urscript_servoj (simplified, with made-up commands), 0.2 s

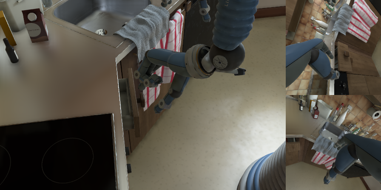R joints 121 -2 50 91 81 51 -82, 717 102 1036, 0 0 -100, 100 0 0, 154, tips 26 -17 196, 37 167 199, 7 168 200, -22 168 194. L joints 132 9 -15 132 -11 54 -33, 593 463 944, 26 43 -86, -93 36 -11, 49, tips 27 -23 198, 27 -124 200, 11 -70 119, -18 -64 107. Torso joints 336. Camera 184 952 1637, 45 -50 -74, -76 -64 -3
right: servoj([2.1055, -0.0388, 0.8747, 1.5818, 1.4125, 0.8871, -1.4227])
right: rq_move(0)
right: set_thumb([0.026, -0.017, 0.196])
right: set_index([0.037, 0.167, 0.199])
right: set_middle([0.007, 0.168, 0.200])
right: set_ring([-0.022, 0.168, 0.194])
left: servoj([2.3001, 0.1579, -0.2665, 2.3110, -0.1987, 0.9361, -0.5695])
left: rq_move(174)
left: set_thumb([0.027, -0.023, 0.198])
left: set_index([0.027, -0.124, 0.200])
left: set_middle([0.011, -0.070, 0.119])
left: set_ring([-0.018, -0.064, 0.107])
set_torso([0.336])

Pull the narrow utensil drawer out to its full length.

right: servoj([2.1063, -0.0383, 0.8748, 1.5835, 1.4111, 0.8863, -1.4206])
left: servoj([2.0965, -0.0173, -0.1848, 2.3018, -0.0399, 1.1821, -0.6943])
left: rq_move(185)
left: set_thumb([0.027, -0.026, 0.198])
left: set_index([0.027, -0.123, 0.200])
left: set_middle([0.011, -0.070, 0.120])
left: set_ring([-0.018, -0.065, 0.107])
